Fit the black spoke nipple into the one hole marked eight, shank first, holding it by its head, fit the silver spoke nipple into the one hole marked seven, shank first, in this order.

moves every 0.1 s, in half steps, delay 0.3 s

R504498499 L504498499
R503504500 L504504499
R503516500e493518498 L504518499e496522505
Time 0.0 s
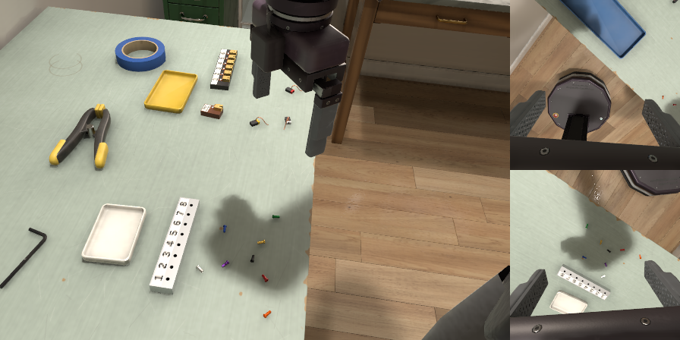C546 R512580350500600500549500413110e574483386 L514561248500600500451500587110e589488229

R502532499e496536498 L504534499e496538505
R503544498e494546499 L503544498e497548502
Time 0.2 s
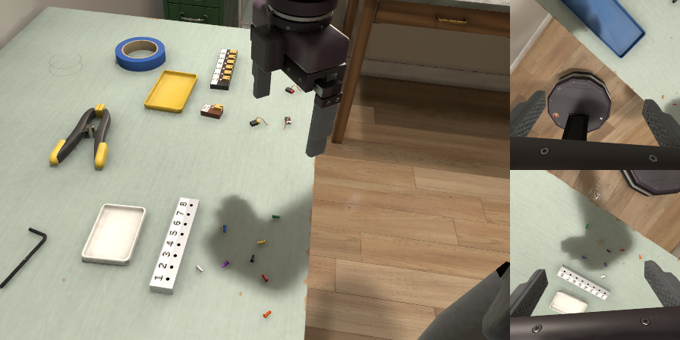C546 R512581350500600500549500413110e574483386 L514561248500600500451500587110e589488229

R502548499e490546500 L503548498e496548501
R503544500e492542499 L504544499e496546501
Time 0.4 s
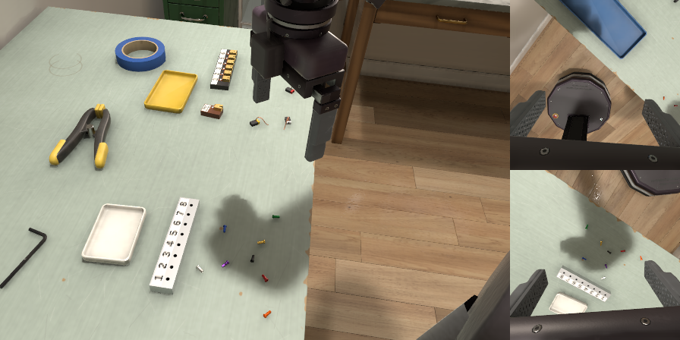C546 R512584350500600500549500413110e573484386 L514564248500600500451500587110e589490229

R504536499e494540499 L504538499e496542505
R504534499e496538498 L504536499e496542505
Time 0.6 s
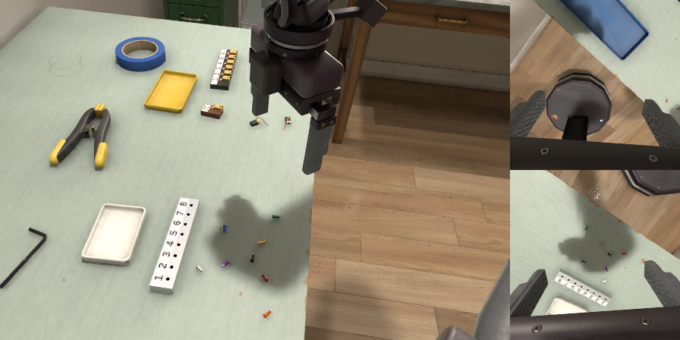C546 R512589350500600500549500413110e573489386 L514570248500600500451500587110e589495228

R504532499e496538498 L504534499e498542507
R504526499e499536496 L504526499e500538510
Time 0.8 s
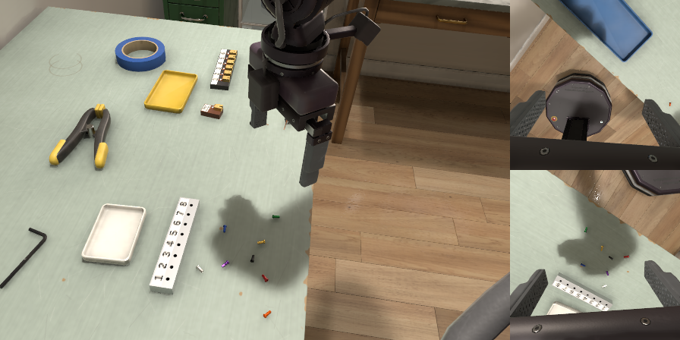C546 R512594350500600500549500413110e572494386 L514575248500600500451500587110e589500228

R502510499e499522496 Le501524512
hold
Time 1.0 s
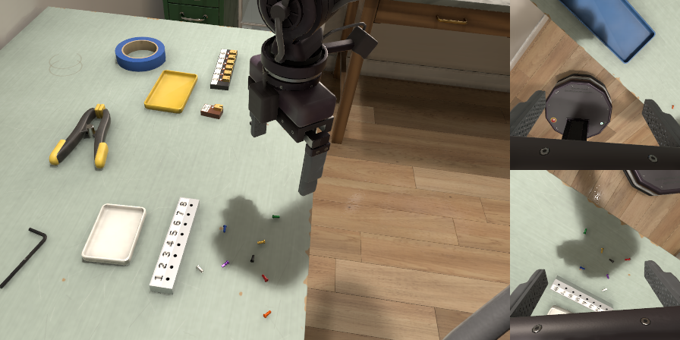C546 R512598350500600500549500413110e573498387 L514579248500600500451500587110e589504228

hold
R504500499
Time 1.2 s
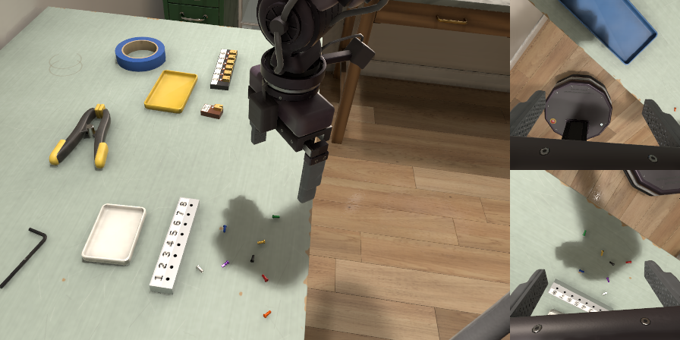C546 R513601350501600500549500413110e573502386 L514582248500600500451500587110e589508228

hold
R502502499500498500460
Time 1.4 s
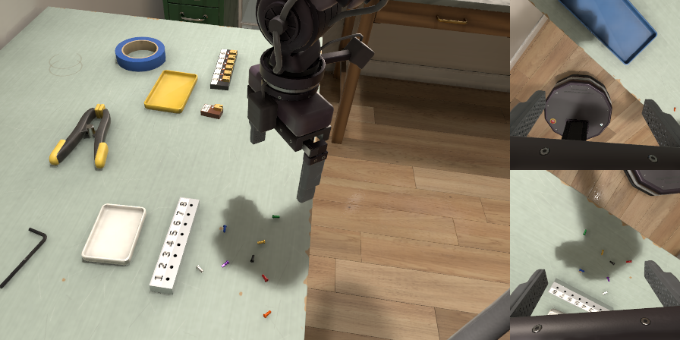C546 R512600350500600500549500413110e574503386 L514581248500600500451500587110e590508229

R500506493500482500460
R495518484500464500460 L504500499
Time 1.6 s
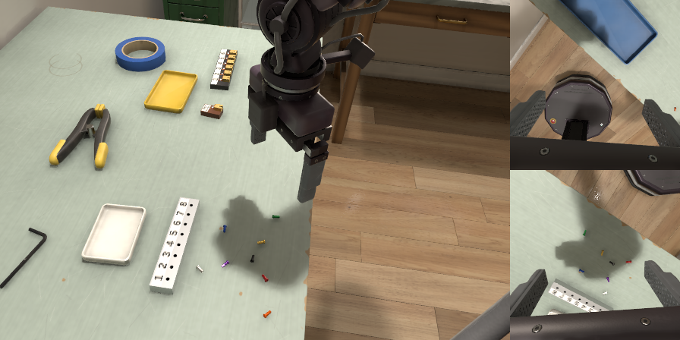C546 R512600350500600500549500413110e573503386 L514581248500600500451500587110e589508229

R485550464501444502500
R475580446501432502460e413520467
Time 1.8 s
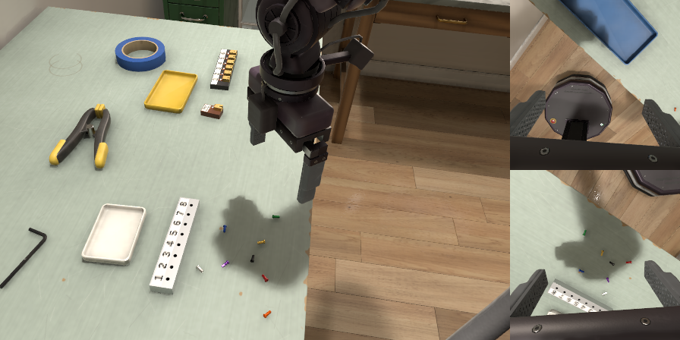C546 R512601350500600500551500414110e573503386 L514581248500600500451500587110e589508229

R473594440500432500460e405526456
R475590446498438501460e414528454
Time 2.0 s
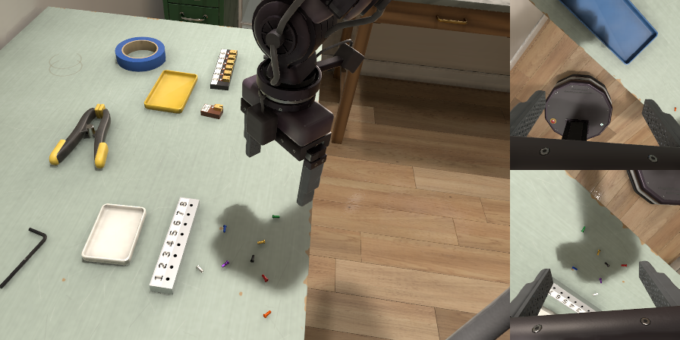C546 R512603348501600500561500420098e571503385 L514581248500600500451500587110e589508229

R483572460498448501460
R492548476498458501460 L507498500
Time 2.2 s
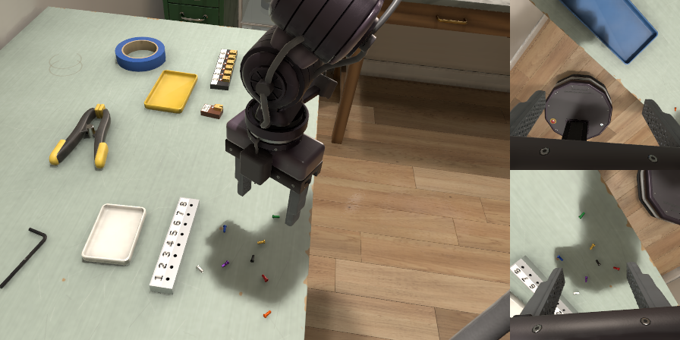C546 R508614341500600501583500444070e562505382 L514581248500600500451500587110e589508229

R499526488498472501471
R502512496500486503500
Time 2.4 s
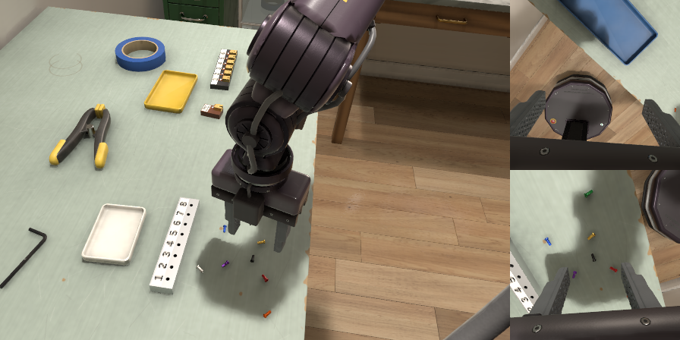C546 R505624335501600501593500464051e552508377 L514581248500600500451500587110e589509229

R503504500500494503500
hold
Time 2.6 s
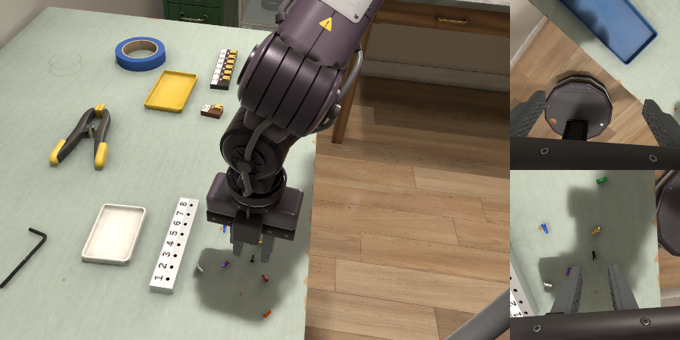C546 R504628333501600500597499478022e547509373 L514581248500600500451500587110e589508229

hold
hold
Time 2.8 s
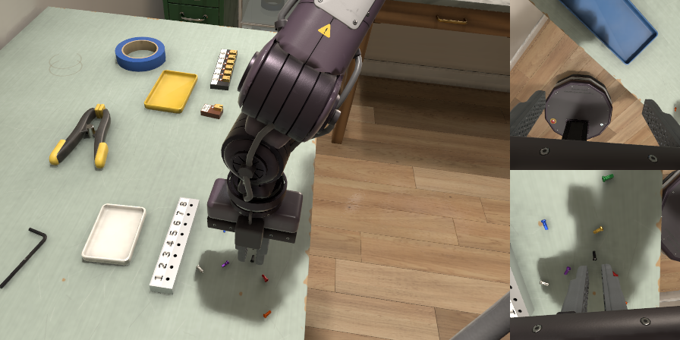C546 R504630333500600500598500481015e546510373 L514581248500600500451500587110e589508229

hold
hold
R504498499
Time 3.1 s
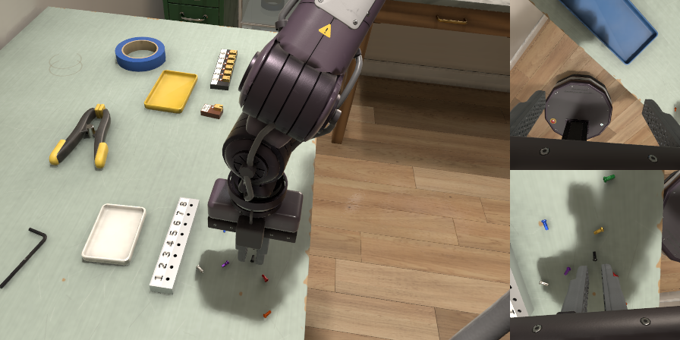C546 R504630333500600500598500482015e547510373 L514581248500600500451500587110e589508229

R506496498
hold
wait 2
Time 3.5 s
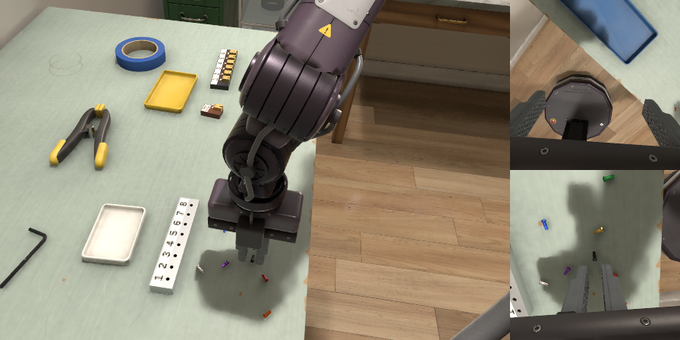C546 R504630333500600500598500482015e547510373 L514581248500600500451500587110e589508229

R503504500
R503510500
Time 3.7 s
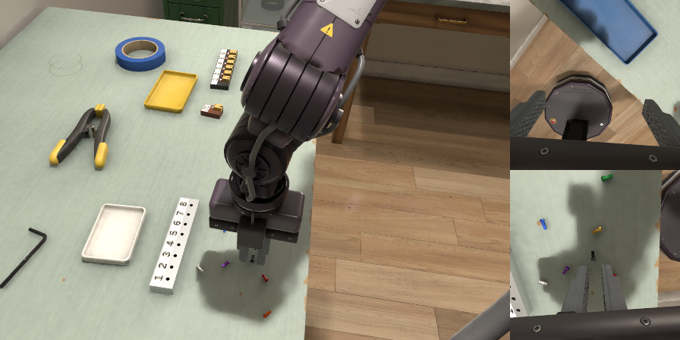C546 R505629333500600500598500482015e547510373 L514581248500600500451500587110e589508229

R501516502500502500500
R501518502
R503518500
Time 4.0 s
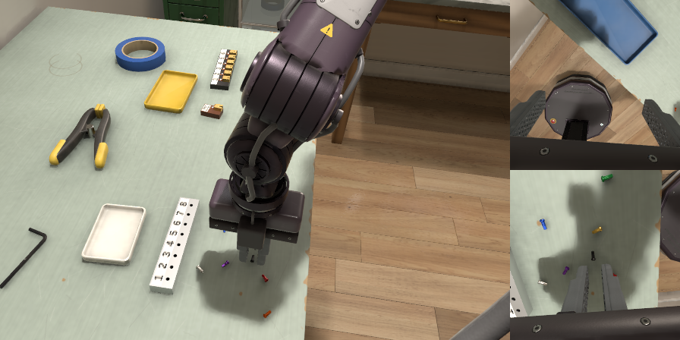C546 R505630333500600500598500482015e546510373 L514581248500600500451500587110e589508229

R503514500
R503508500
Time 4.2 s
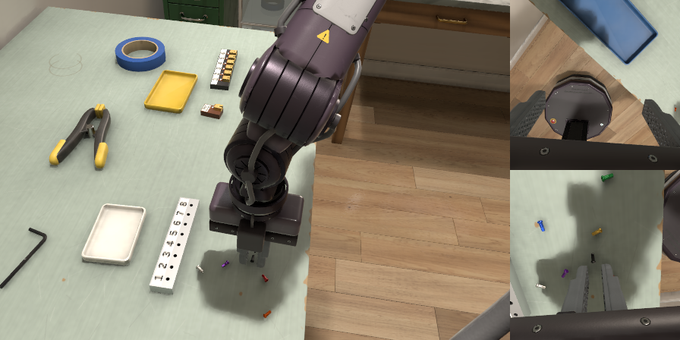C546 R504631333500600500598500482015e545511373 L514581248500600500451500587110e589508229

R502504499500500500500
hold
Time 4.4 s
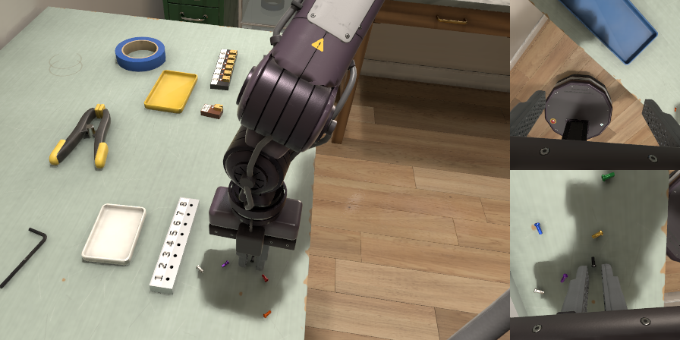C546 R504634333500600500598500481015e544512373 L514581248500600500451500587110e589508229

hold
hold
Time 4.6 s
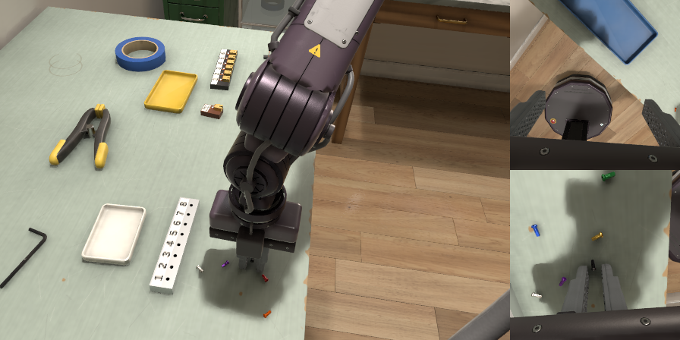C546 R504635334500600500598500481015e544513372 L514581248500600500451500587110e589508229

hold
R502498499500500500496
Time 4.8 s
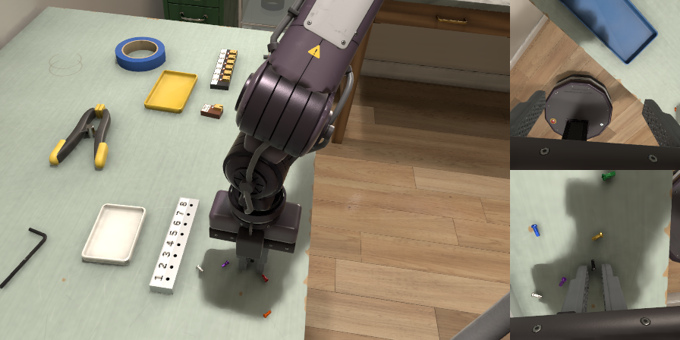C546 R504635334500600500598500481014e543513372 L514581248500600500451500587110e589508229

hold
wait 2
R503498500500500500497
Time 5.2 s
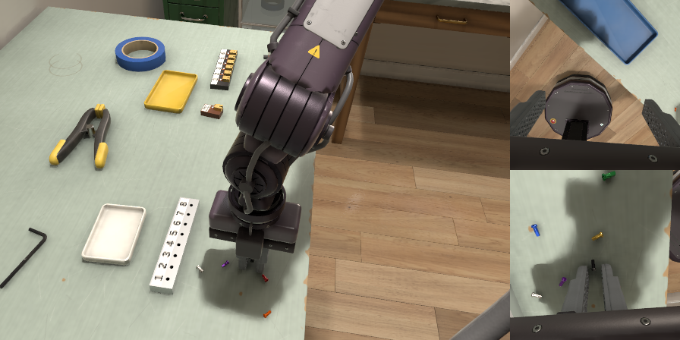C546 R504635333500600500598500481015e543513372 L514581248500600500451500587110e589508229

R503498500500500500497
hold
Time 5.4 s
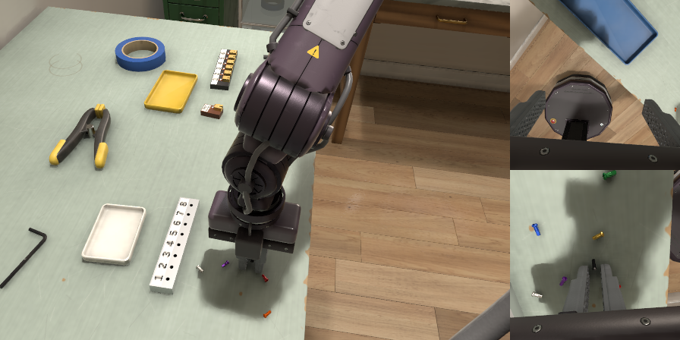C546 R504635333500600500598500481010e543513372 L514581248500600500451500587110e589508229

R503498500500500500497
hold
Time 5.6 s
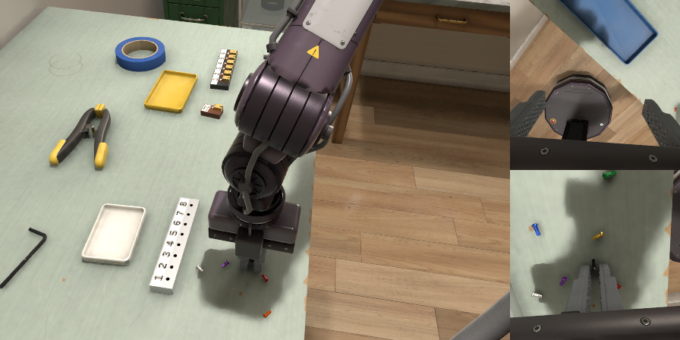C546 R504635333500600500598500481006e543513372 L514581248500600500451500587110e589508229

hold
R504498499500500500505
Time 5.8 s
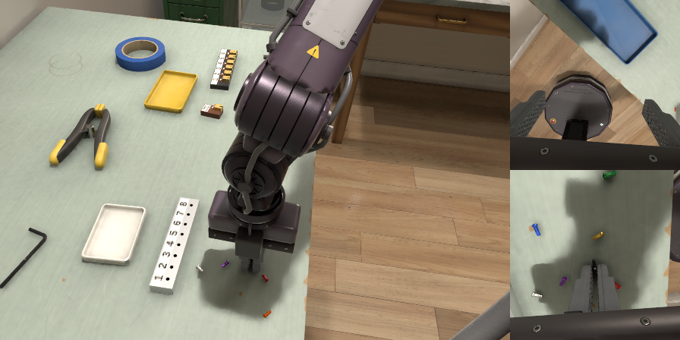C546 R504635333500600500598500481006e543513372 L514581248500600500451500587110e589508229

hold
hold
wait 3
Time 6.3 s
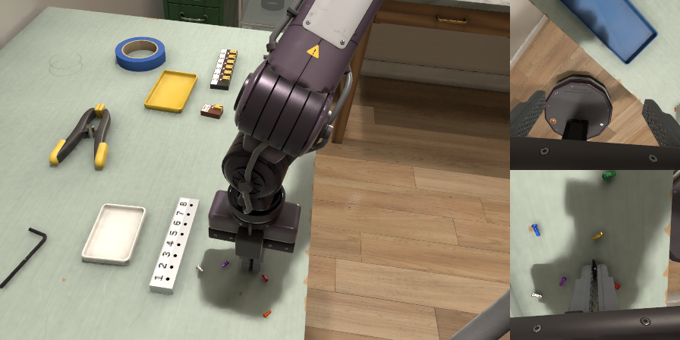C546 R504635333500600500598500481005e544513372 L514581248500600500451500587110e589508229

hold
R503482500500500500509
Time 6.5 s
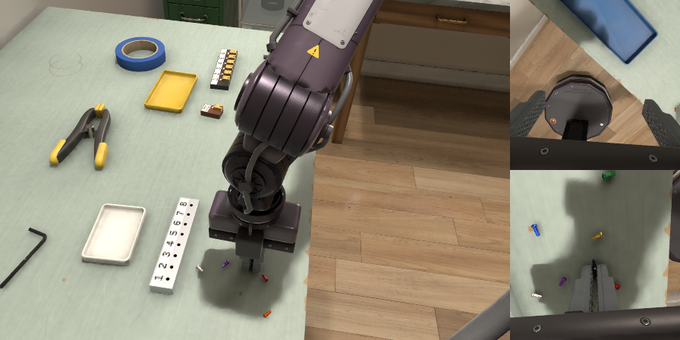C546 R504635333500600500598500481005e544513372 L514581248500600500451500587110e589508229

R503466500500498500500
R501462502496480501500
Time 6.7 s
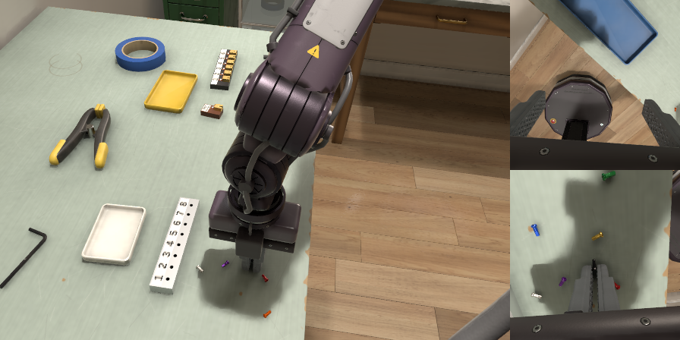C546 R504635333501600500598499481005e544513372 L514581248500600500451500587110e589508229

R497468502491458502500e520480503
R485470506487436500500e514480495
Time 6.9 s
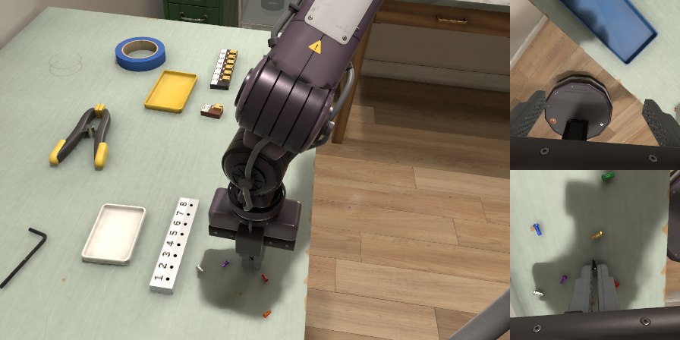C546 R504633333501600500598499481006e544513373 L514581248500600500451500587110e589508229

R471472511483420498500e505484486
R459480515481412494500
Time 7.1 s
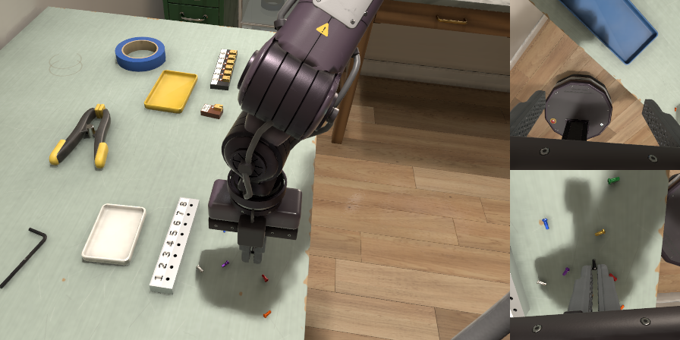C546 R504630334500600499599499487006e547511374 L514581248500600500451500587110e589508229

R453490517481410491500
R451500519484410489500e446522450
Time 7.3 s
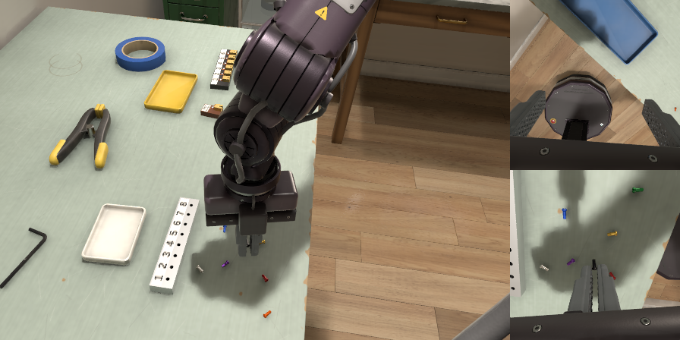C546 R502626335502600492598499519006e549508374 L514581248500600500451500587110e589508229

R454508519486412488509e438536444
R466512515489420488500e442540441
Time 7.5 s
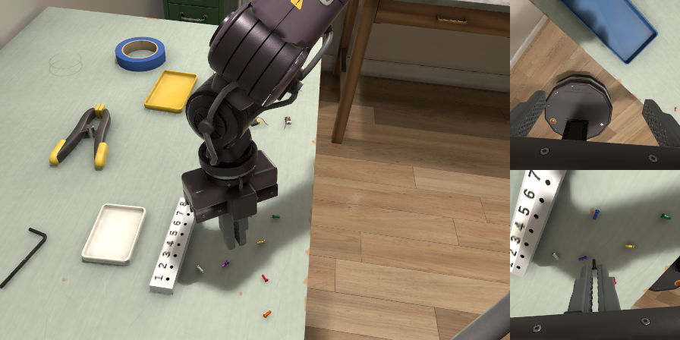C546 R497625337509599487586499551006e548507371 L514581248500600500451500587110e589508229

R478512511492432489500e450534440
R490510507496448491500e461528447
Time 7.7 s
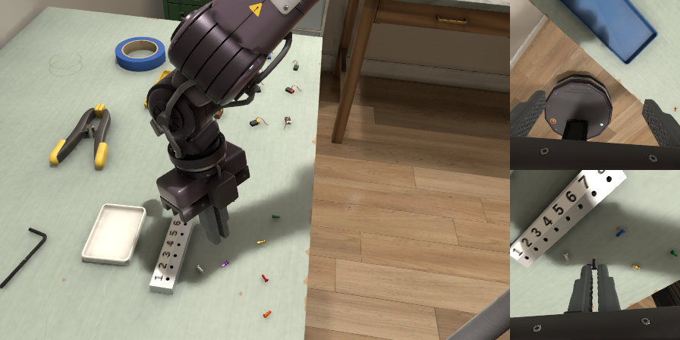C546 R492625338516598486570499571006e543508366 L514581248500600500451500587110e589508229

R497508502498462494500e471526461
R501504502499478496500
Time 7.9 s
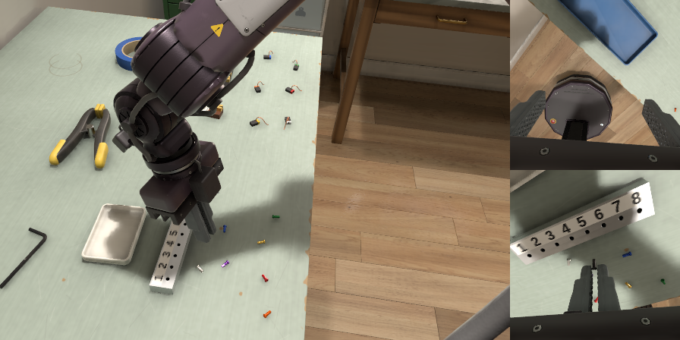C546 R487627340527596489539500592006e537512360 L514581248500600500451500587110e590509229

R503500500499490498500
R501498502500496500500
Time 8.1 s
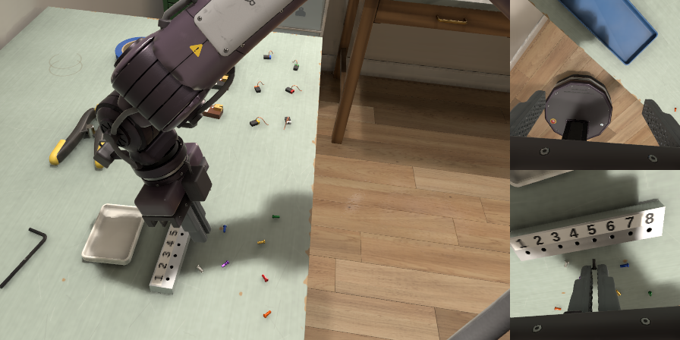C546 R486628341532594493522500597006e533515354 L514581248500600500451500587110e590508229

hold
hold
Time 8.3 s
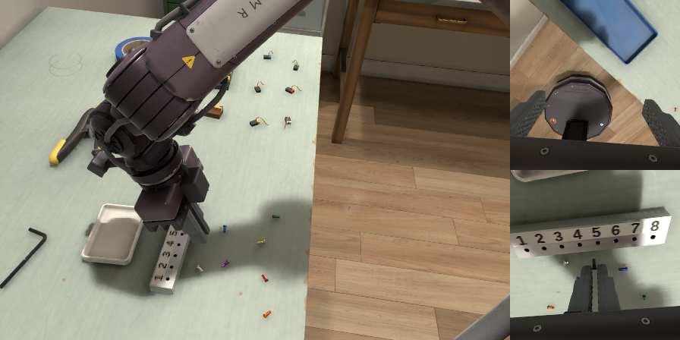C546 R486629341534594495516500599006e532516352 L514581248500600500451500587110e590508229

hold
hold
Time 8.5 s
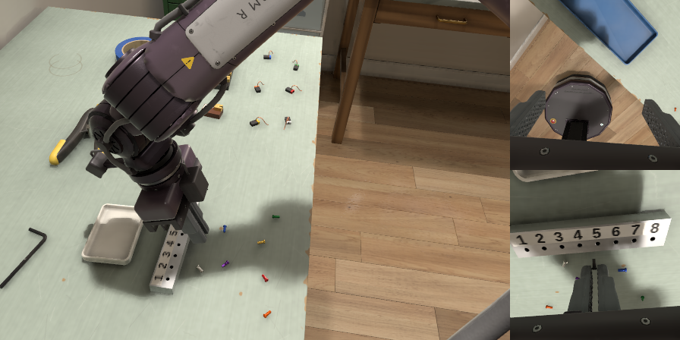C546 R486629341534594495515500599006e531516351 L514581248500600500451500587110e590508229

R502510499
R502520499
R500520500
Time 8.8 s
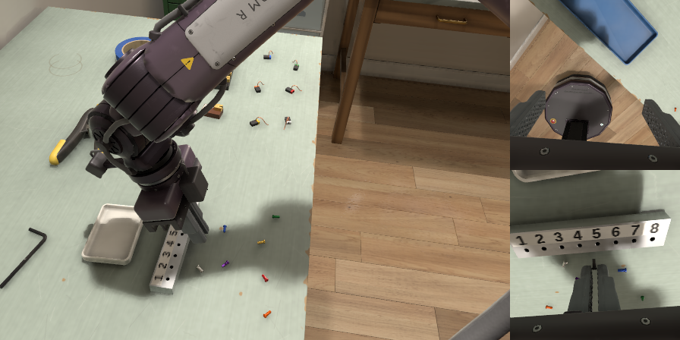C546 R486629341534594495515500599006e531516351 L514581248500600500451500587110e590508229

R498514501
R500506500
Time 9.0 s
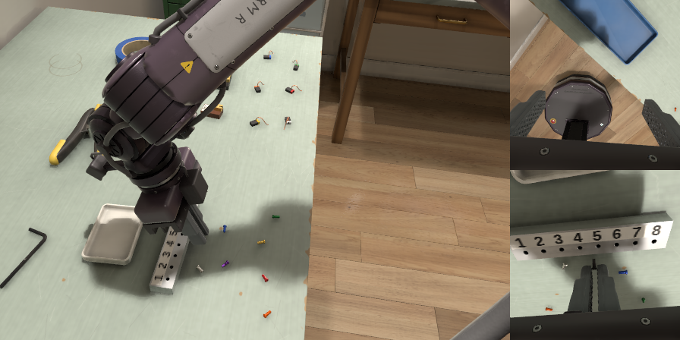C546 R486630341534594495515500599006e531517351 L514581248500600500451500587110e590508229

R502500499500498503500
R502494499501498504500
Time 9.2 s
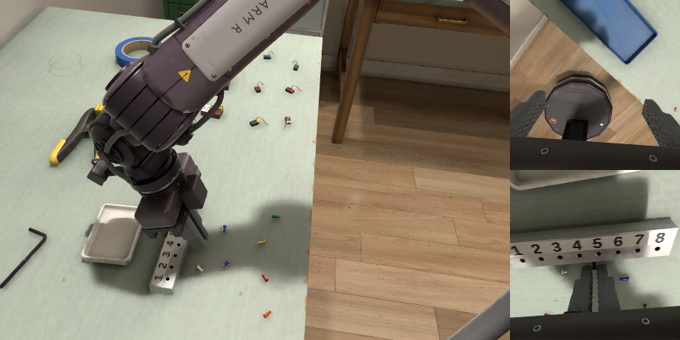C546 R485633341534594495515500599006e530519351 L514581248500600500451500587110e590508229

R502490499500500507500
R499488498502500513500
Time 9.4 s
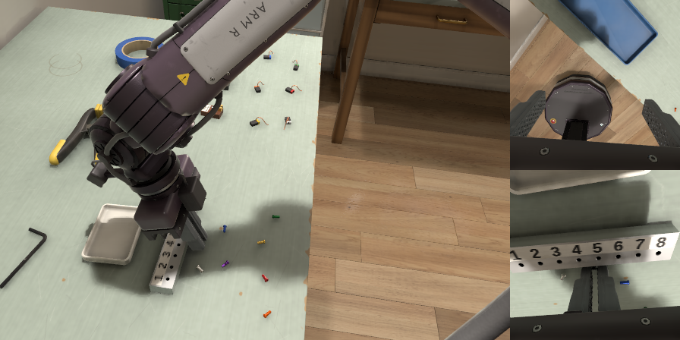C546 R485633341534594495515500599006e530520351 L514581248500600500451500587110e590508229

R498488501503500518500e513492528
R498488501503500520500e516492535
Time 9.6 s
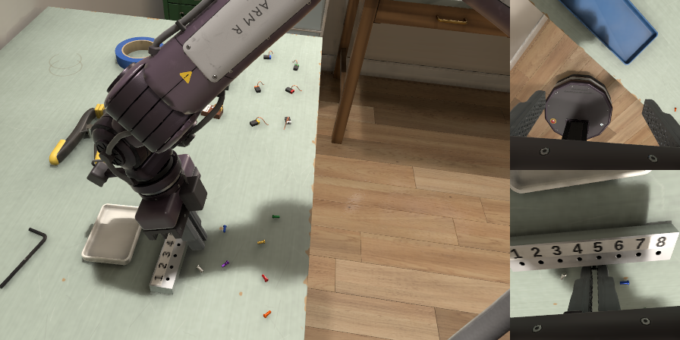C546 R485633341532595495514500599006e530519351 L514581248500600500451500587110e590508229

R496490501504500522500e516494535
R496492501504500522500e515496531
